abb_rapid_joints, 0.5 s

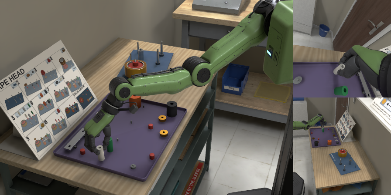R joints 57 -15 38 -60 -14, 728 36 61, 0 0 -100, 92 40 0, 13, tips 15 32 124, 24 61 126, 6 60 125, -10 41 58. Torso joints 687. Base. Camera 741 1077 918, -14 -83 -54, -98 18 -2
MoveAbsJ [57.0,-15.0,38.1,-60.0,-13.6], vmax, fine, tool0;
g_MoveTo 13.3;
Set_thumb [14.9,32.1,124.4];
Set_index [23.6,60.7,125.7];
Set_middle [5.8,60.2,125.3];
Set_ring [-10.0,41.4,57.6];
Set_torso [687.4];
Set_base [0.0,0.0,0.0];

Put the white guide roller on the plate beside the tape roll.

MoveAbsJ [54.4,-13.0,59.1,-78.0,-12.6], vmax, fine, tool0;
g_MoveTo 0.2;
Set_thumb [16.2,50.0,118.5];
Set_index [22.0,50.8,122.4];
Set_middle [5.7,51.8,122.0];
Set_ring [-10.0,41.8,56.7];
